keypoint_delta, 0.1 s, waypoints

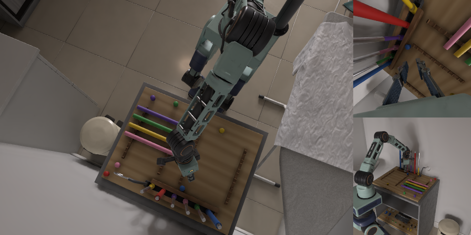R 40 974 -5, 12 93 -33, -40 36 85, 28. Base. Camera 1100, -1 97 22, 100 1 0

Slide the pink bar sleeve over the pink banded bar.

R432511535529496509551495517 B500500500
